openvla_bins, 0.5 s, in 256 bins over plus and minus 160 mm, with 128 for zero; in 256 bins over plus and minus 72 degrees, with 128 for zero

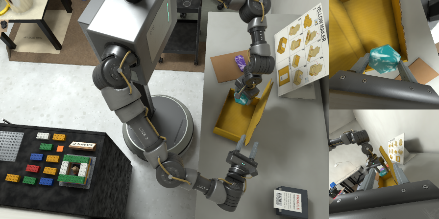R 349 131 1067, 44 -83 33, 87 49 7, 51. L 391 -65 1299, 7 40 91, -57 -73 37, 77. Base. Camera 2101, -7 -41 -91

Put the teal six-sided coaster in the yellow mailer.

128 128 128 128 128 128 117 134 157 157 128 128 128 157 128 128 128
